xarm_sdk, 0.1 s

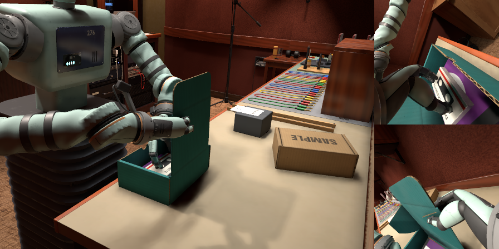R 533 -119 1019, -26 92 -30, 96 26 -3, 3, tips 12 25 104, 22 41 104, 6 41 104. L 453 -61 879, 38 -1 -93, -4 100 -3, 65, tips 11 -1 104, 16 -77 106, 3 -79 105. Base. Camera 872 -694 1278, -46 81 -36, 86 50 4
right.set_servo_cartesian([533.3, -119.0, 1018.8, -174.8, -72.2, 100.2])
right.set_gripper_position(31)
right.move_thumb(12.3, 25.3, 103.8)
right.move_index(21.7, 40.6, 103.7)
right.move_middle(5.9, 41.2, 104.0)
left.set_servo_cartesian([452.9, -60.9, 879.0, -178.4, 22.2, -177.2])
left.set_gripper_position(683)
left.move_thumb(11.1, -0.8, 104.4)
left.move_index(16.4, -77.3, 105.5)
left.move_middle(3.2, -79.1, 105.4)
base.move(0.0, 0.0, 0.0)

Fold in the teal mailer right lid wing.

right.set_servo_cartesian([544.8, -118.6, 1018.1, -158.7, -72.2, 85.0])
right.set_gripper_position(0)
right.move_thumb(14.3, 51.0, 93.3)
right.move_index(16.7, 28.8, 98.4)
right.move_middle(4.2, 34.4, 100.3)
left.set_servo_cartesian([453.8, -60.2, 873.8, -179.1, 22.0, -177.2])
left.set_gripper_position(739)
left.move_thumb(12.6, 1.6, 104.4)
left.move_index(18.0, -80.8, 105.2)
left.move_middle(3.3, -79.6, 105.4)
base.move(0.1, 0.2, 0.0)
